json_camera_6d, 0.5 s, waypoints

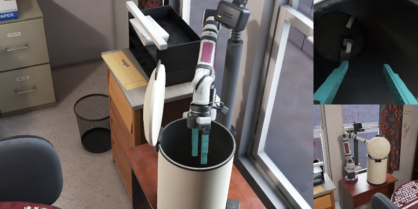R 138 169 1486, -2 98 21, 27 20 -94, 72. Camera 1224, 1 -79 -61
{"arm": {"position": [0.138, 0.169, 1.486], "rotation": [0.963, -0.040, 0.266, 0.268, 0.202, -0.942], "gripper": 0.072}}

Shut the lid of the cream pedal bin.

{"arm": {"position": [0.117, 0.002, 1.390], "rotation": [0.969, -0.071, -0.238, -0.243, -0.063, -0.968], "gripper": 0.072}}
